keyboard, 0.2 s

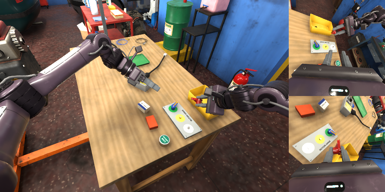R 249 483 439, -33 73 60, 20 -57 80, 25. L 48 403 447, 82 52 -23, 9 -51 -85, 30. Camera 620, 0 71 70, 100 0 0

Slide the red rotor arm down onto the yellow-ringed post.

R> a19 s8 i6 q5 x23 L> d28 f18 w4 k7 e1 j3
